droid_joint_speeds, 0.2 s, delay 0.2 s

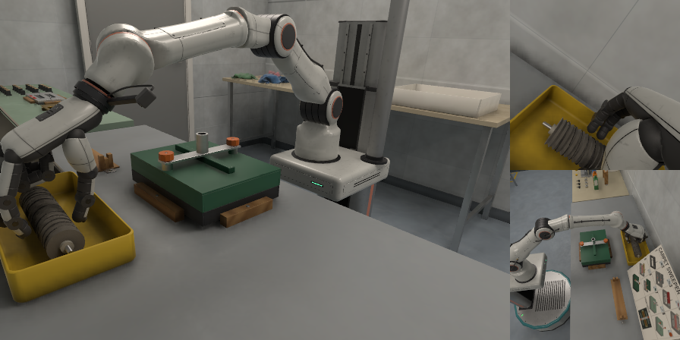R joints -7 48 53 -21 43 4, 912 109 867, 9 0 -100, 100 -3 9, 60, tips 22 25 177, 34 106 178, 9 106 178, -14 59 84, -31 57 76. Torso joints 362. Camera 1016 686 1145, -65 -67 -35, -73 68 4

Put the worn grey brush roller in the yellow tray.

[0.00, -0.08, -0.19, -0.03, 0.32, -0.17, 0.56, 0.000, 0.000, 0.000, 0.000, 0.000, 0.000, 0.000, 0.000, 0.000, 0.001, 0.000, 0.011, -0.003, 0.000, 0.008, 0.000]
